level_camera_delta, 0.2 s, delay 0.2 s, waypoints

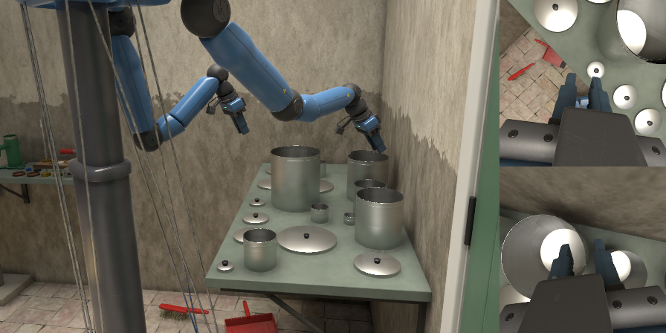R 443 367 1466, 51 85 10, 21 -1 -98, 30. L -33 307 1545, 36 91 19, 48 0 -88, 19. Base. Camera 584, -1 28 96, 100 3 0

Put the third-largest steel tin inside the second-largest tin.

R502507501501499499500 L499500500 B500500500
